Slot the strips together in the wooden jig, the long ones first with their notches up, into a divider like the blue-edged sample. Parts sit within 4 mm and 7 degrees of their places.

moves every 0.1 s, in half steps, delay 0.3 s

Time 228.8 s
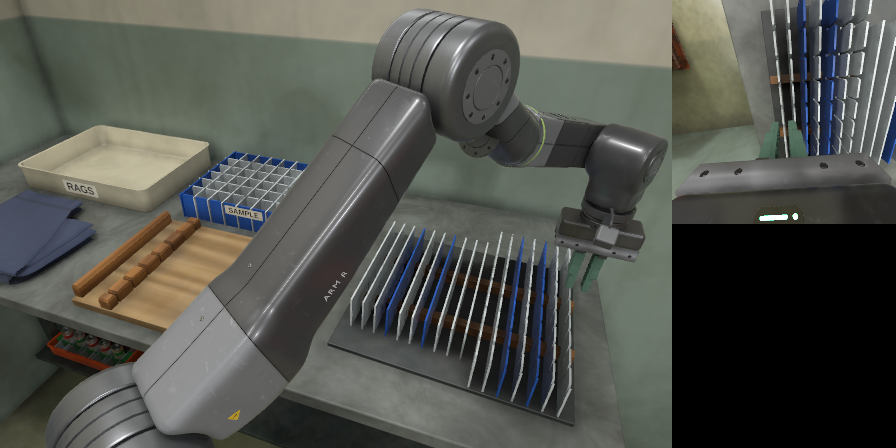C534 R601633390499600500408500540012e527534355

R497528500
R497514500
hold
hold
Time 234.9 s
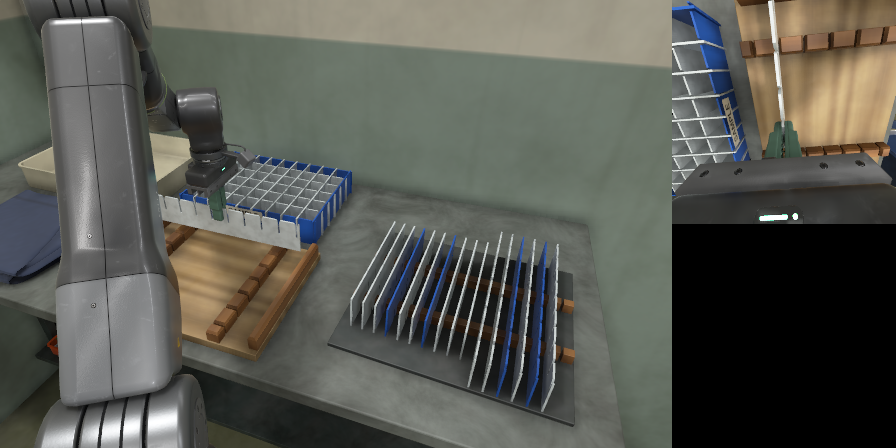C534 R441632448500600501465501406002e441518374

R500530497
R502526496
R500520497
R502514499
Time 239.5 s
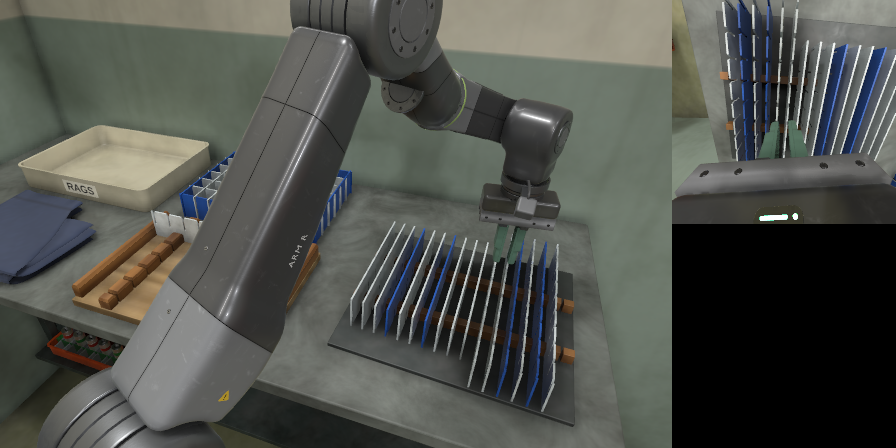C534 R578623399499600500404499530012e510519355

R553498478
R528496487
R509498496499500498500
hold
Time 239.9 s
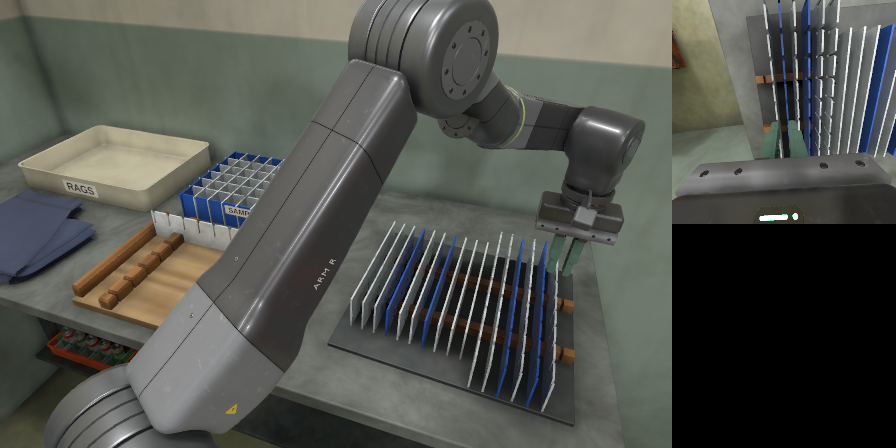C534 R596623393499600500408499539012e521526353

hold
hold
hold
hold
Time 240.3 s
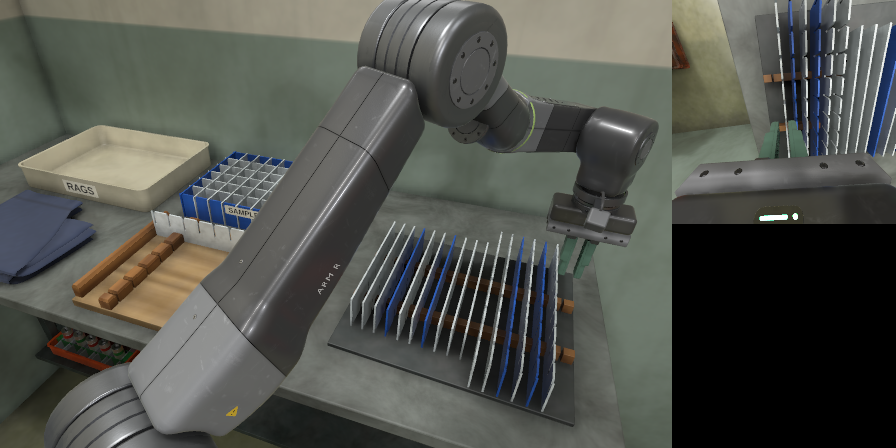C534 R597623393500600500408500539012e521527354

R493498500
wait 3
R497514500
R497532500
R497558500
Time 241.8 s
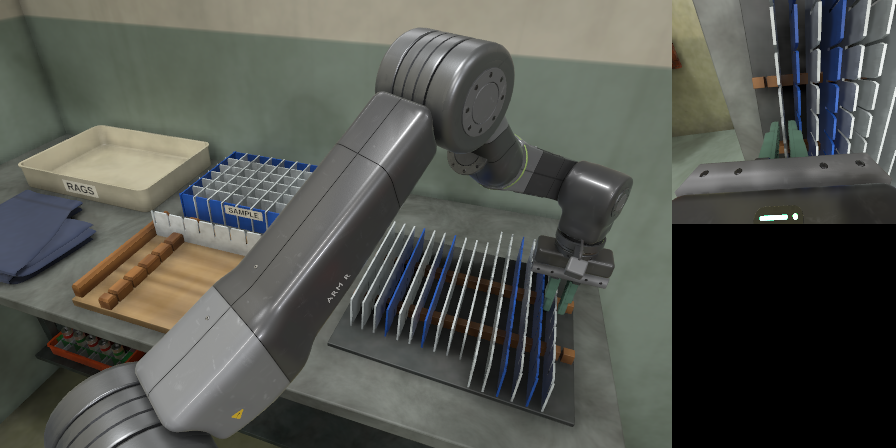C534 R597645393500600500408500539012e527536358

R499498498500500500488
hold
hold
hold
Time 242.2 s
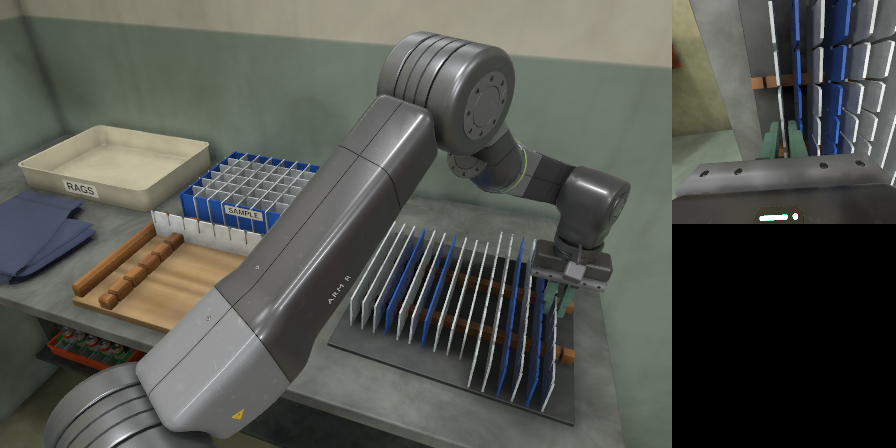C534 R597646393500600500408500539012e527536358

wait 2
R497482500
R497462500
R497436500
R496418501
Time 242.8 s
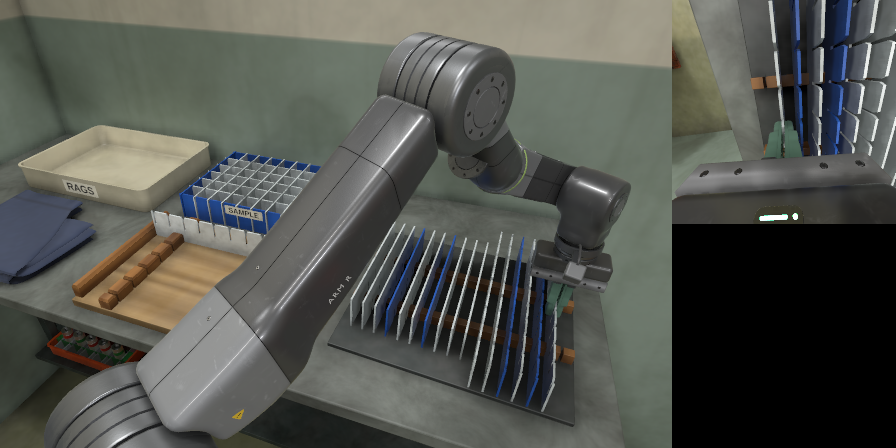C534 R597645393500600500408500539002e526536358

R482410503
R466416508
R435444516500494500500
R408476523500488500500
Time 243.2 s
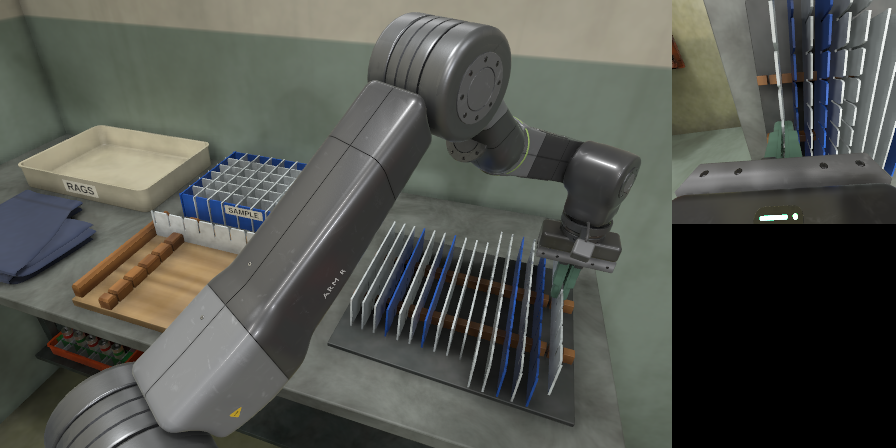C534 R596631393500600500408500539002e521528355

R396492527500478500500
R394496529500470500500
R394498529501466502500
R394498529501466502500
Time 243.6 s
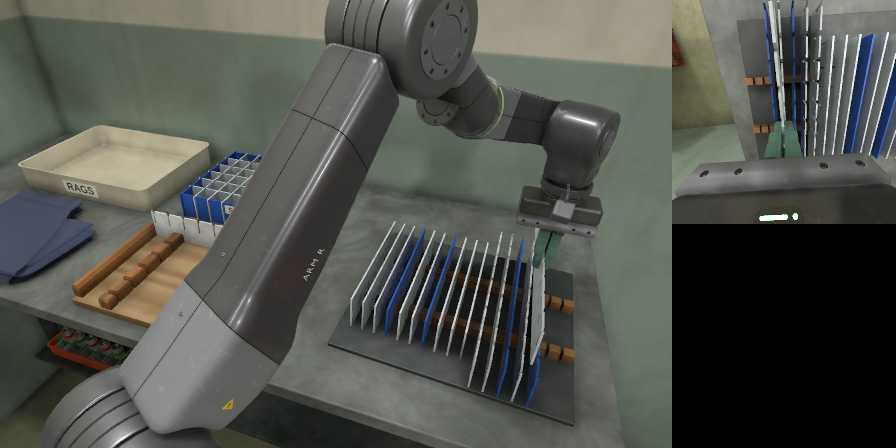C534 R580621397500600500406500533002e509517354

R394498529500466500500
R394498529500466500500
R396500527500464500500
R396498527500464500500
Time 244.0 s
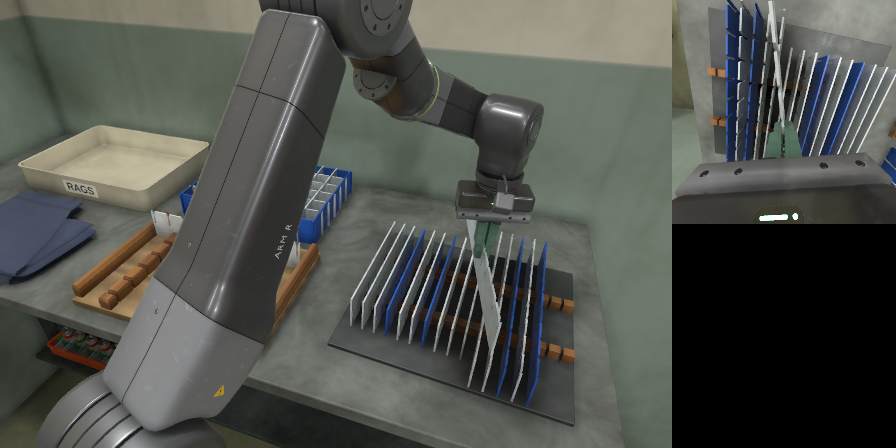C534 R557621404500600500400500508002e496510354

R395498530501466502500
R395498530501466502500
R396498527500466500500
R396498527498466501500
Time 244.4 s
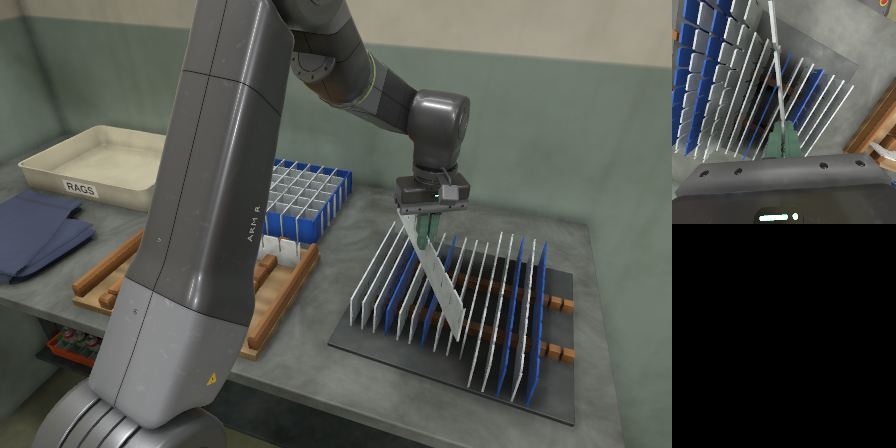C534 R534621411500600500402500481002e484506355

R396500527500464503500
R396500527501464502500
R396498527501466502500
R396498527500466500500
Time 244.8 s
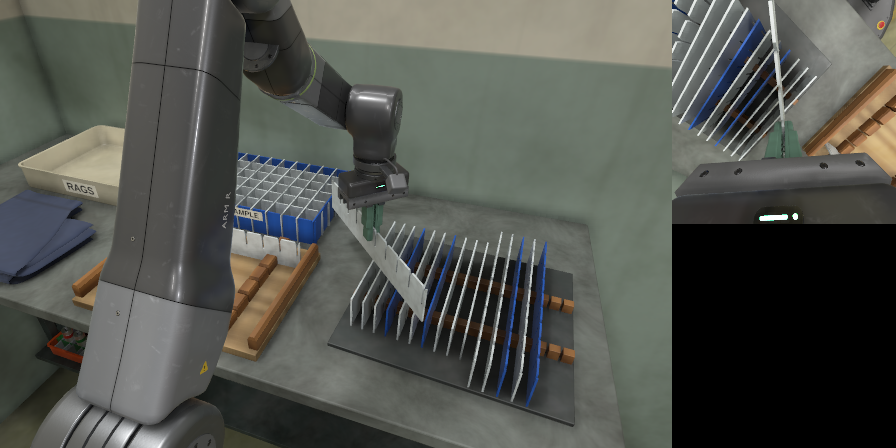C534 R511621417500600499411500455002e473504356

R397498529500466500500
R397498529501466502500
R399500528501466502500
R397500526501464502500
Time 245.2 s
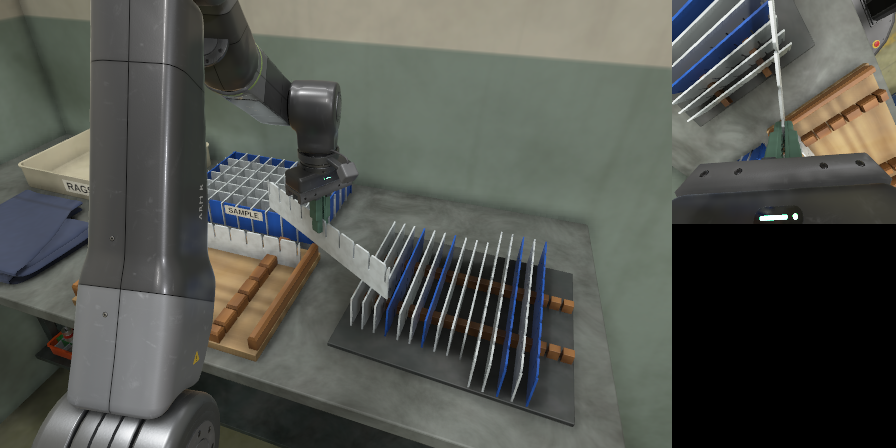C534 R488621424500600500426500433002e462504357

R396498527500464500500
R399496528500466500500
R399498528501472502500
R400504527501478502500
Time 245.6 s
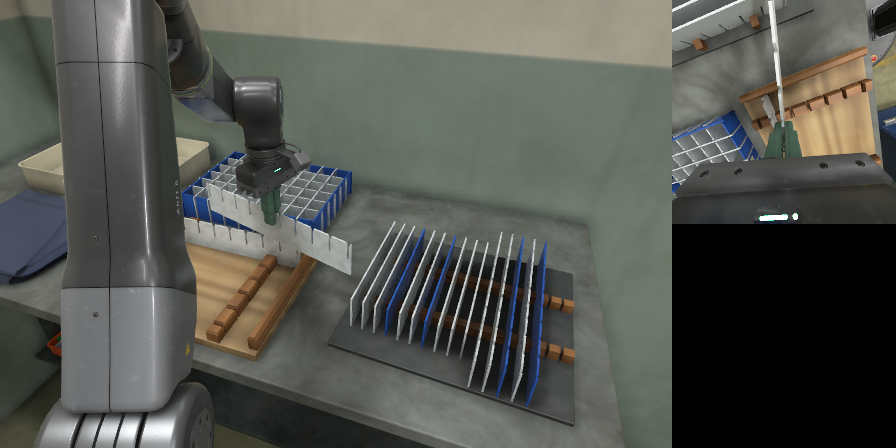C534 R465621430500600500447500415002e452505359

R414522521501488502500
R435542516
R466546508501498502500
R490538500
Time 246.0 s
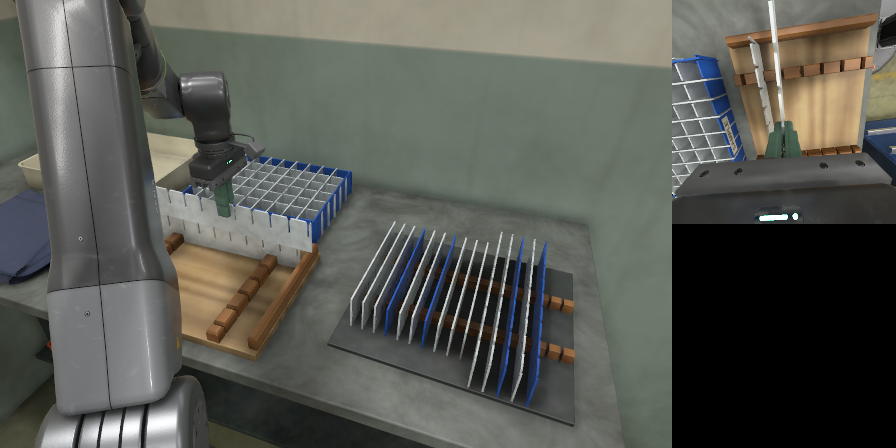C534 R443622437500600500464500407002e442509363

R500520497
hold
hold
hold
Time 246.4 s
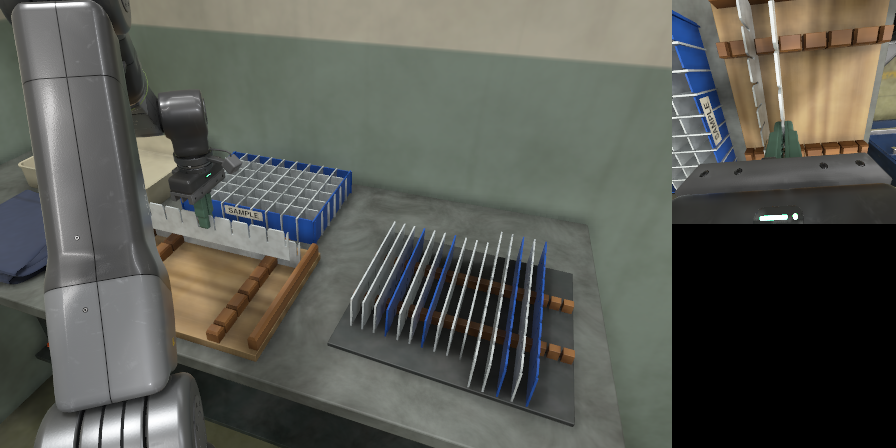C534 R436631439500600500465500406002e439513368

hold
R503498498
R505498496
hold
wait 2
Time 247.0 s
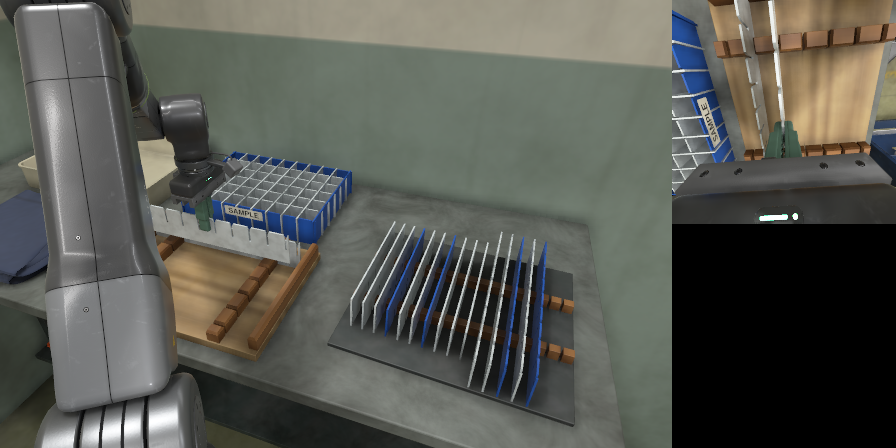C534 R436632439500600500465500406002e439513368

R502512496499500498500
R502526496
R500534497
R500532497
R500530497
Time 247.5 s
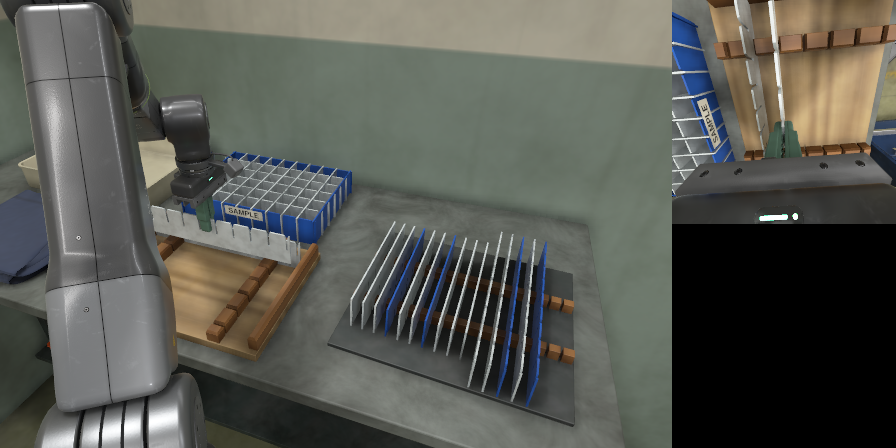C534 R437634438500600500465500406002e438514370

R502526496
R502520499
R502514499
R500506497
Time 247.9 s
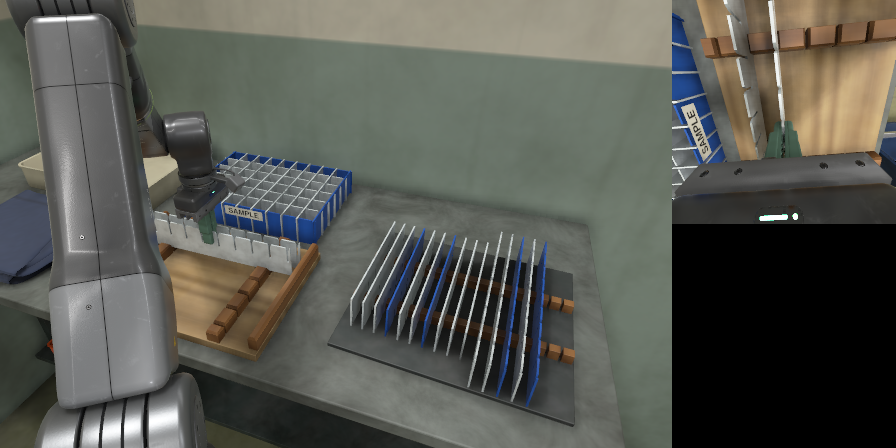C534 R437641438500600500465500406002e437517373

hold
hold
R500502497500500500510
hold
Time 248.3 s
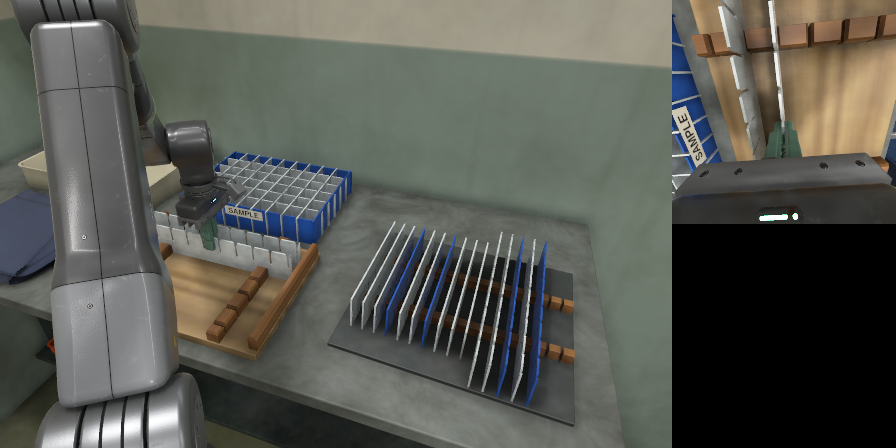C534 R437644439500600500465500406002e437518374

hold
hold
hold
hold
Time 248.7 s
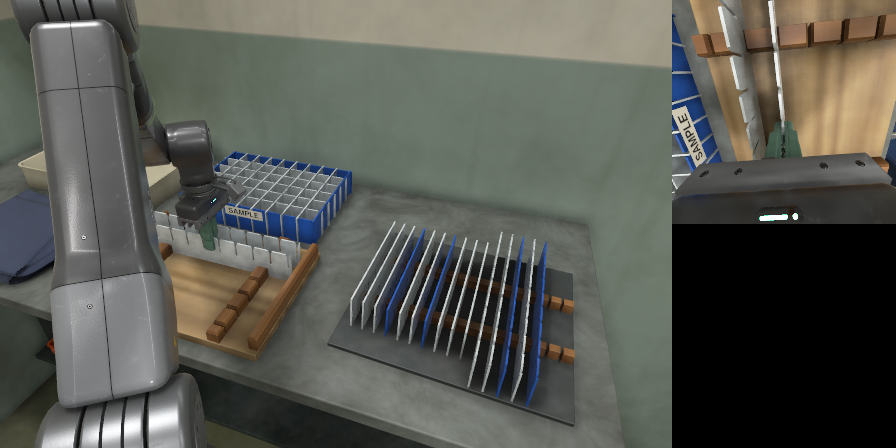C534 R437644439500600500465500406003e437518374

R503494498
R503480498
R502460499
R505430496500502500500
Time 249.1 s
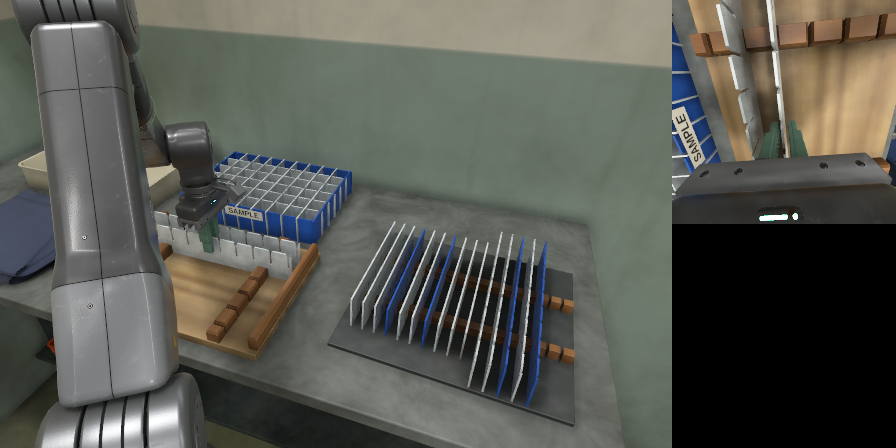C534 R437644438500600500465500406012e437518374

R515410494500506500500
R544416485500512500500
R572436476500520500500
R594466473500528500500
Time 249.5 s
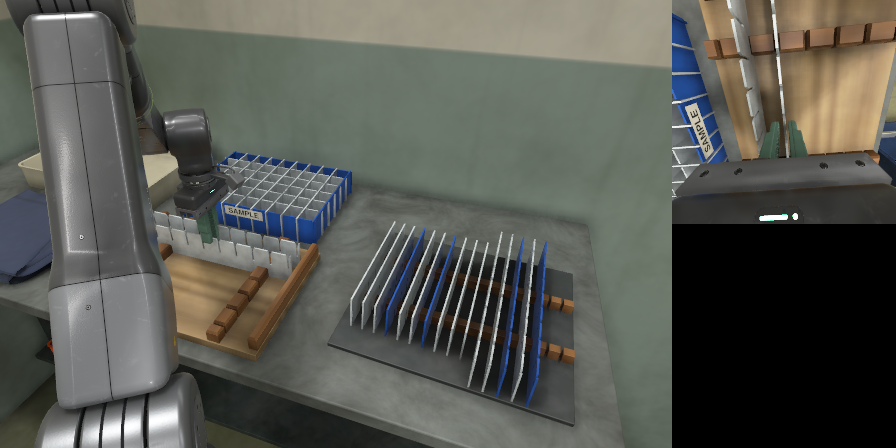C534 R437633438500600500464500407012e440512367

R602488469500532500500
R606500469500534500500
R608500467500534500500
R605500467499534498500
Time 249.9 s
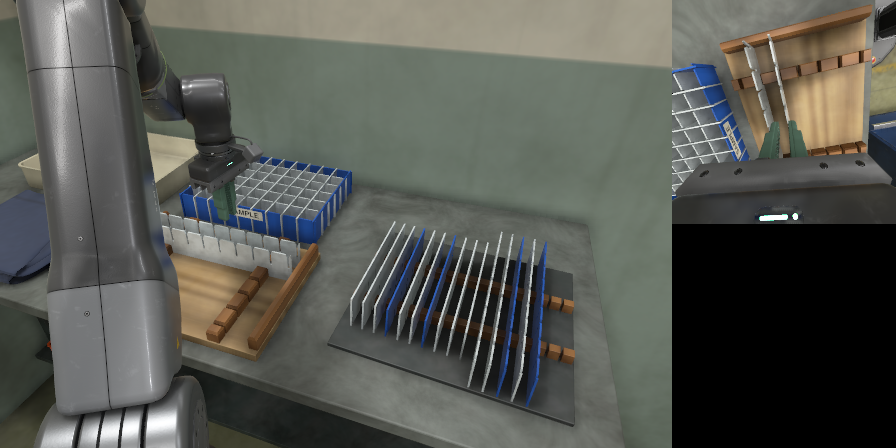C534 R454622434500600500449500414012e450506360

R605500467499534498500
R606498469500534500500
R606498469500534500500
R605500467500534497500
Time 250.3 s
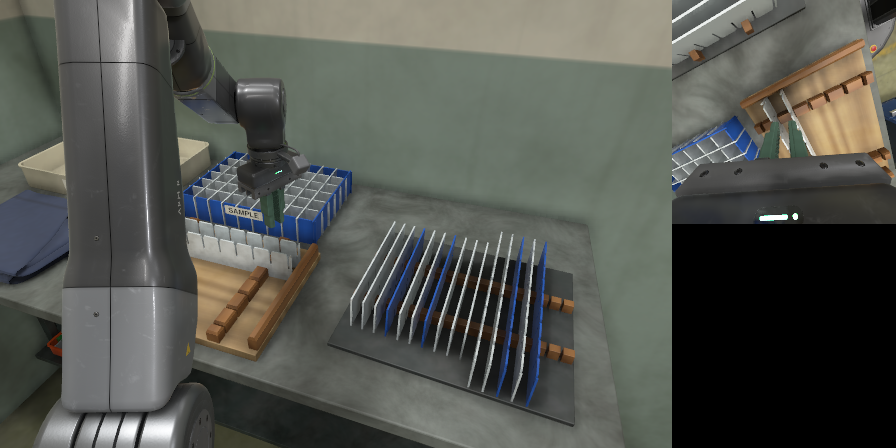C534 R477622427500600499428500431012e460504358

R605500467500534497500
R603500468500534500500
R605500470500534500500
R605500470499534498500
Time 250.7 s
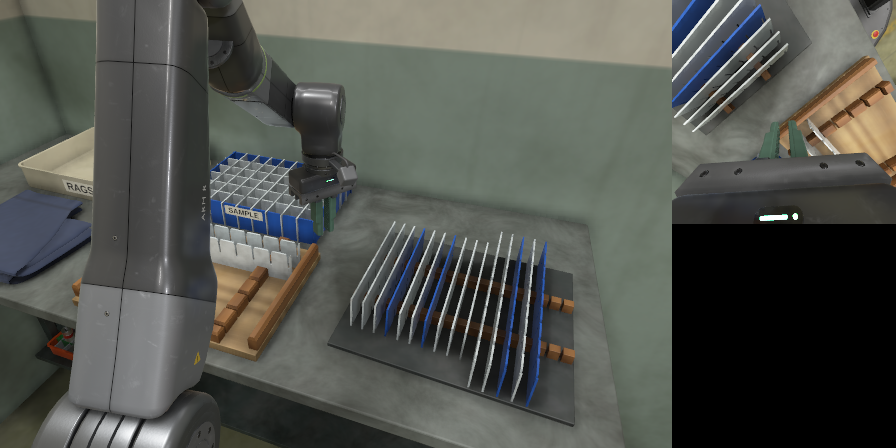C534 R501622420500600500412500452012e471504356

R605500467499534498500
R603500468500534500500
R605500470502534499500
R605500470500534497500
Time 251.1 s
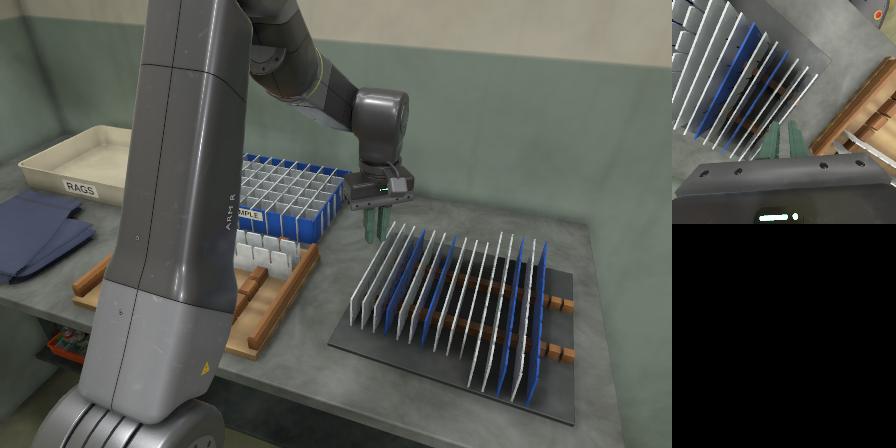C534 R525622414500600499403499476012e482506356

R603498468499534498500
R603500468500534500500
R605500470500534500500
R605500470499534498500
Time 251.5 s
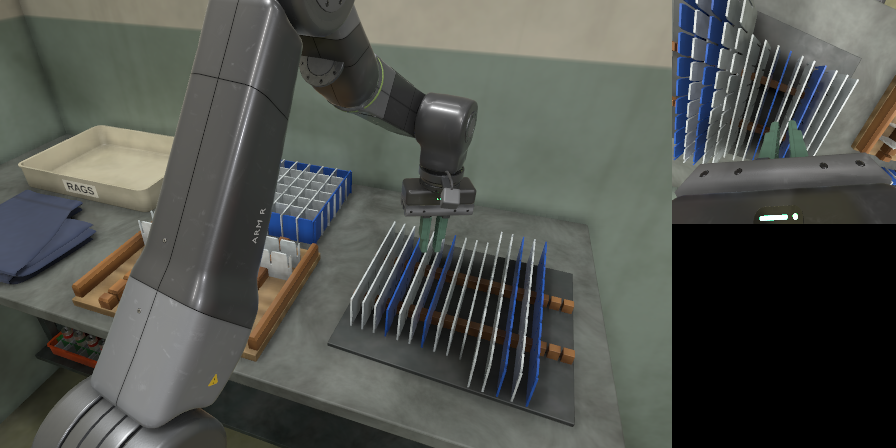C534 R548622407500600500400500503012e495511355

R602500469500532497500
R599498469502526499500
R596498471500518500500
R572500479499510498500
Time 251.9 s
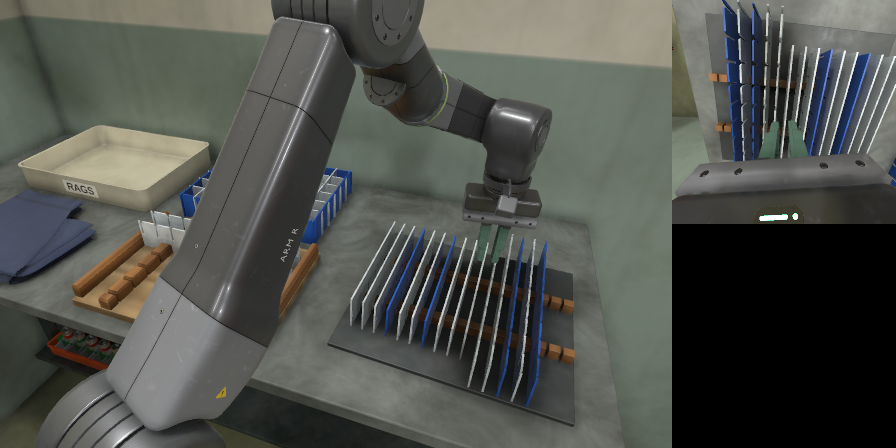C534 R572623400499600499404499528012e508518355

R545500487
R520496493
hold
hold
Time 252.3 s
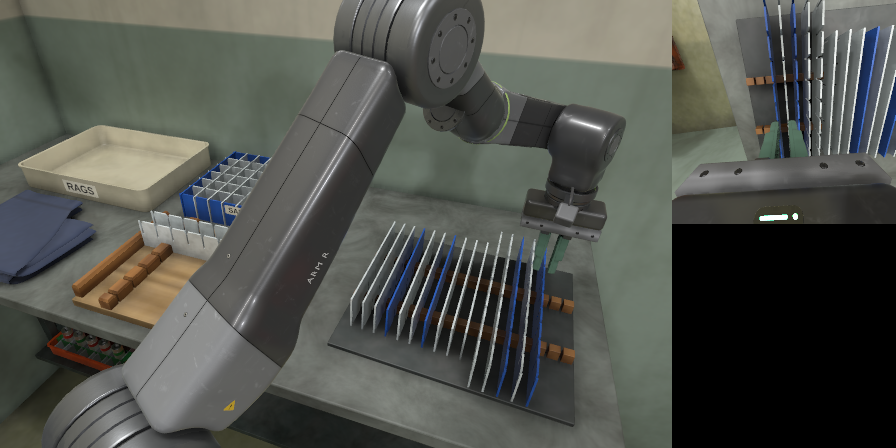C534 R590623395499600499408500540012e518524354

hold
hold
hold
R493498500
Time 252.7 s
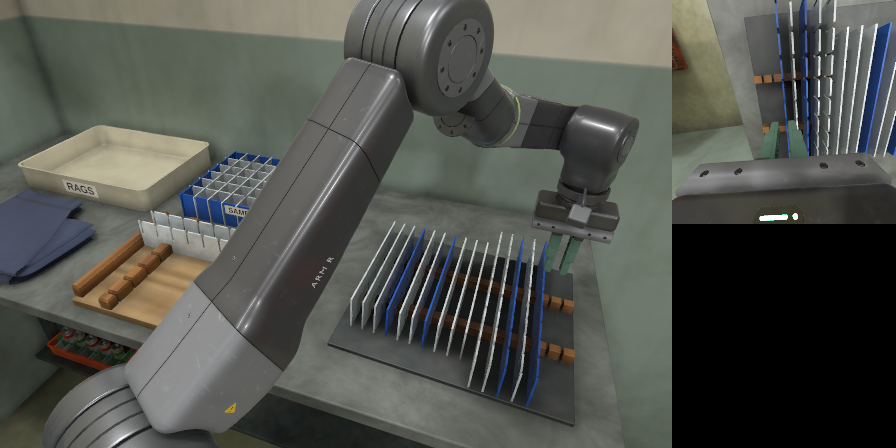C534 R592623395500600499408500540012e518525354

hold
hold
hold
R497514500
R497534500
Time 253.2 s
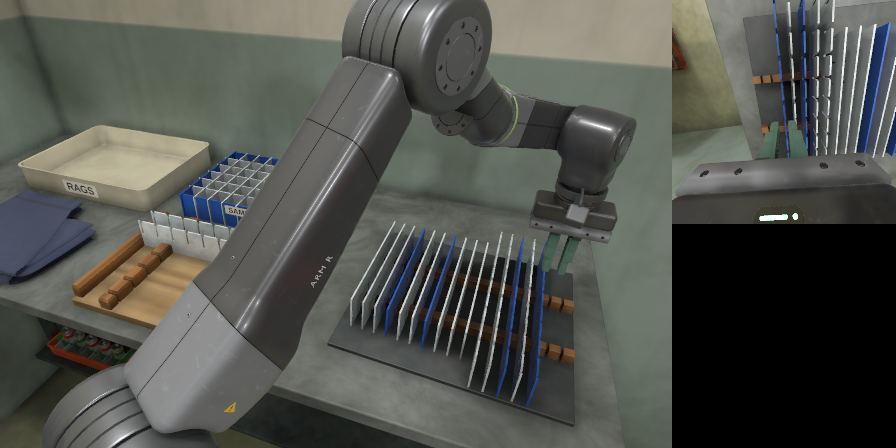C534 R592623395500600499408500540012e518525354

R497558500
R497572500503500500500
R496568498
R499554498
R497540500
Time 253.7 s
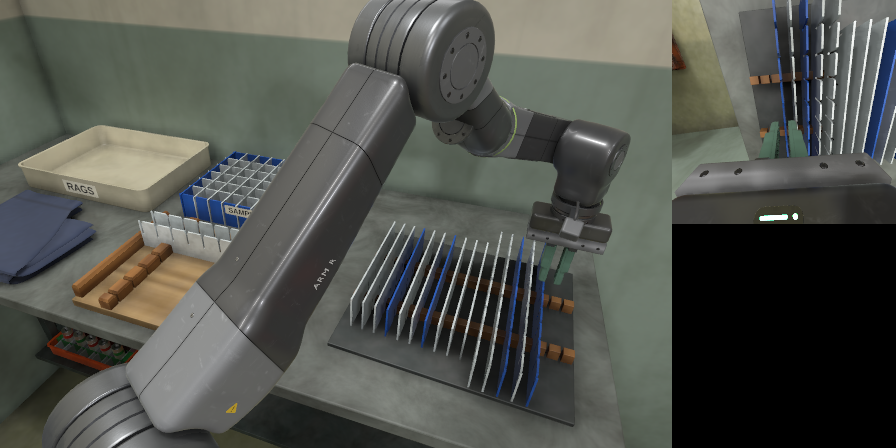C534 R592633395500600500408500539012e521529357

R497530500
R496516498
hold
R499496498
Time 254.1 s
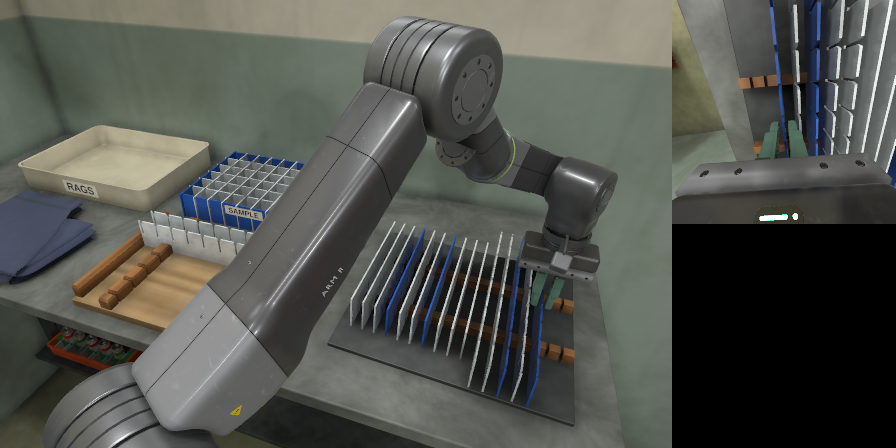C534 R591644395499600501408499540012e524534359

R499496498499500498488
hold
hold
hold
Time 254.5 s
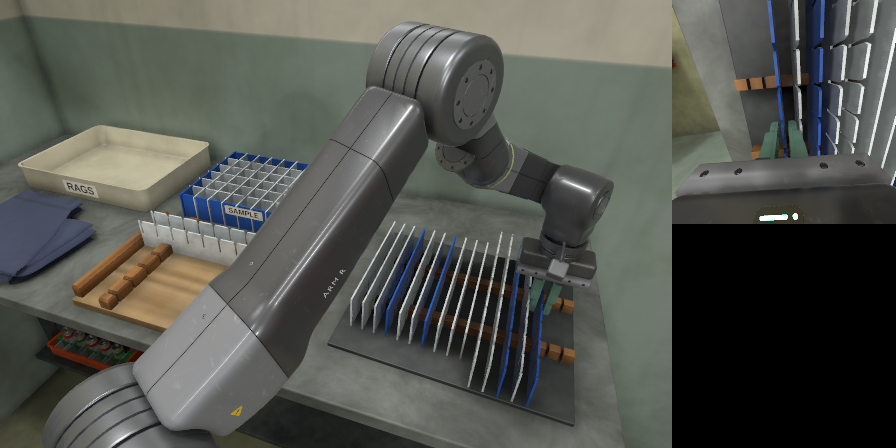C534 R592646395500600500408499540012e524534359

hold
hold
R497482500
R497464500
R497440500
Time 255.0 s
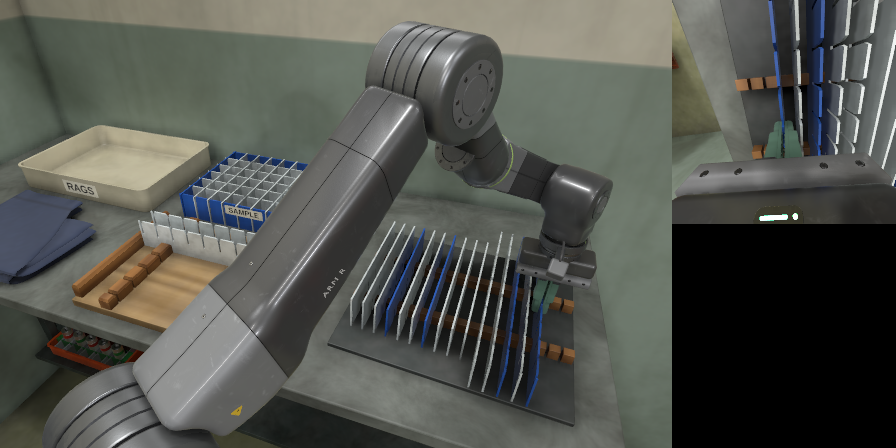C534 R591646395500600500408500540002e524534359

R496422501
R486410505
R473416510
R444442522500494500500
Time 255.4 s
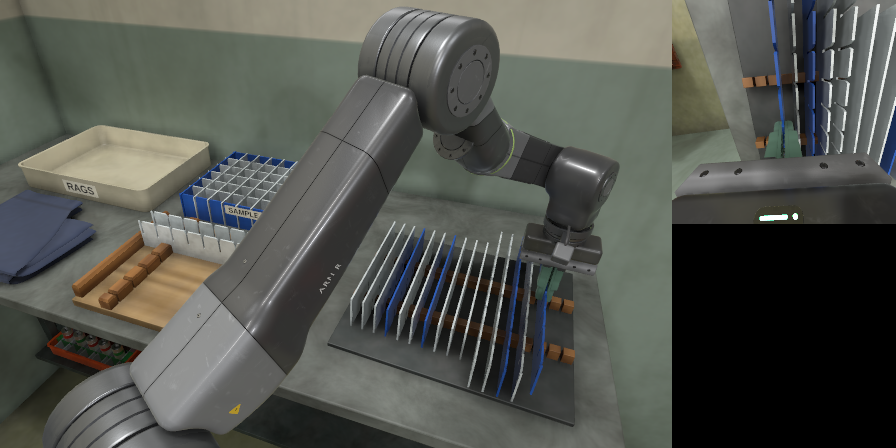C534 R591634395500600500408500540002e521528356

R415474533501488502500
R403492540500478500500
R403496540500470500500
R403498540500468500500
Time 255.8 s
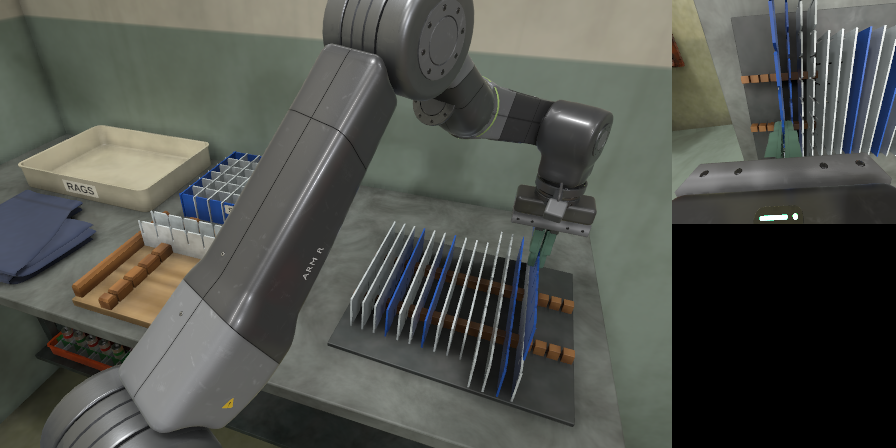C534 R580621400500600500406500535002e511519355

R403498540501466502500
R400498539501464502500
R403498540500464500500
R403498540500464500500
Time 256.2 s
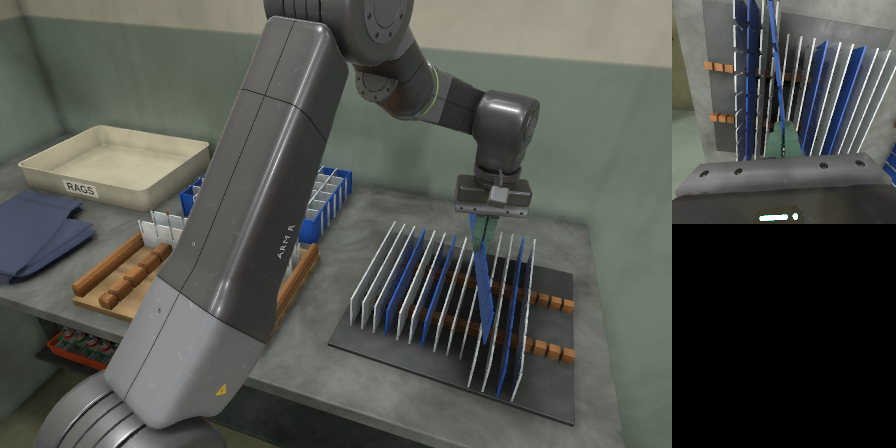C534 R559621409500600500401500512002e499514357

R403498540500466500500
R401498538500466500500
R403498540501464502500
R403498540501464502500
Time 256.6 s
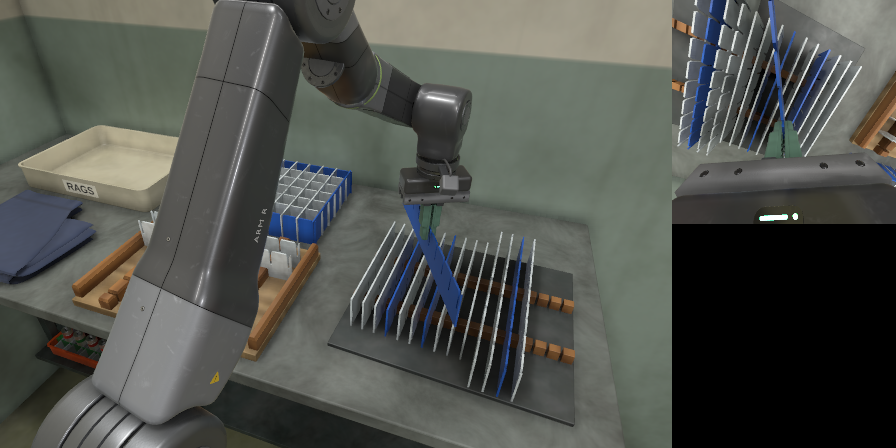C534 R537621418500600500401500484002e487510360

R403500540500466500500
R404500539500466500500
R404498539501464502500
R404498539501464502500
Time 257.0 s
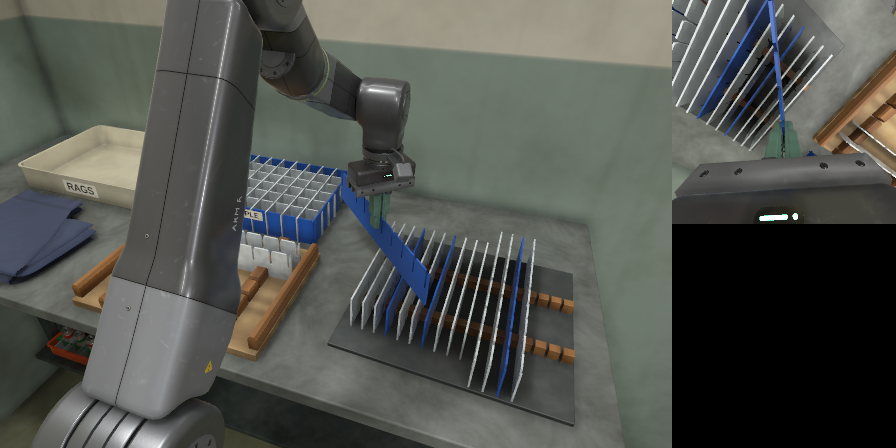C534 R515621428500600500409500458002e477509362

R403498540500466500500
R403500540500466500500
R405498540501466502500
R406498537501466502500
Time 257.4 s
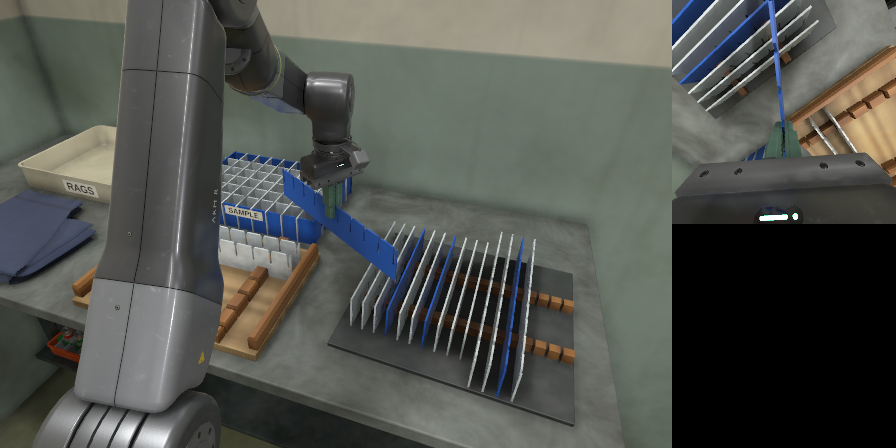C534 R494621437500600500424500435002e466510365

R404498539500464500500
R404500539500464500500
R405498540501466502500
R405498540501472502500
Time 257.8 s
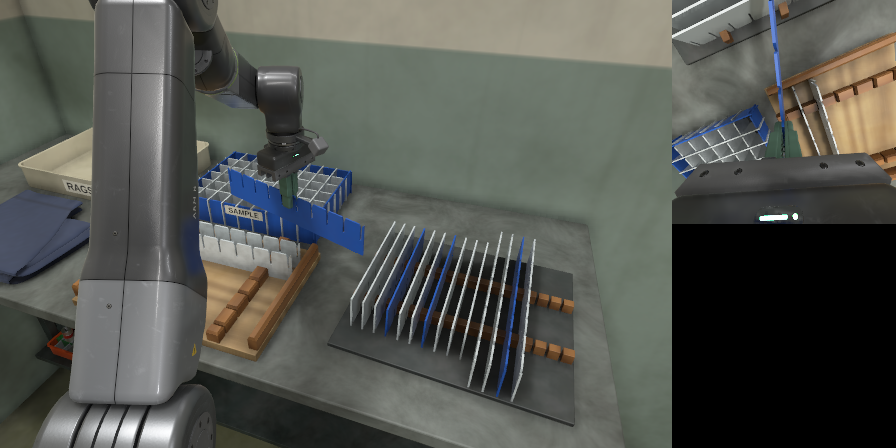C534 R473621446500600500444500417002e457512369

R409502538500478500500
R423524530500488500500
R442544523501496502500
R470546513
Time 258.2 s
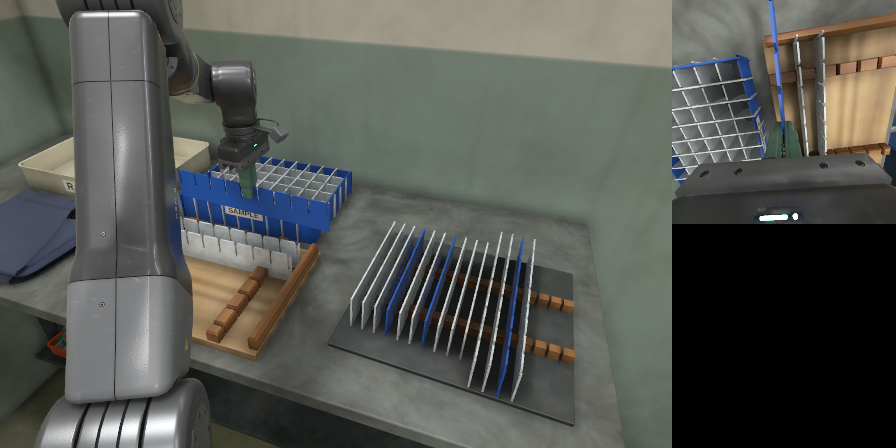C534 R452622455500600500463500407002e446517374

R491536502
R500518497
hold
hold
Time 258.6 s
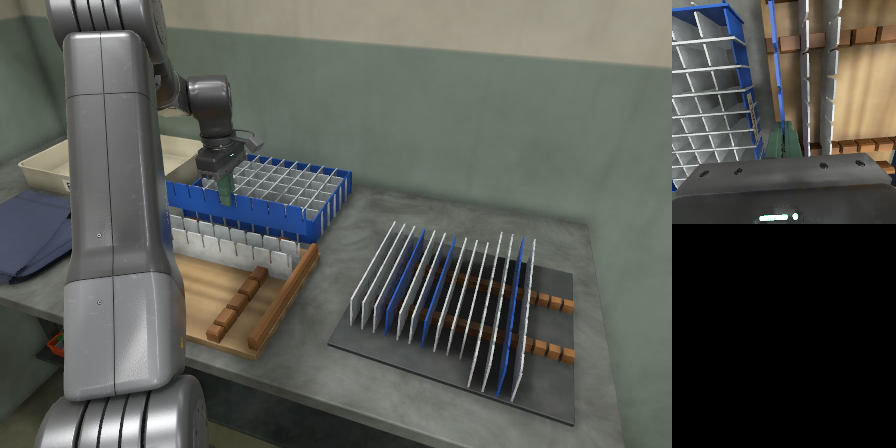C534 R443631458500600500465500406002e442523380

hold
hold
R505498496
R506498495
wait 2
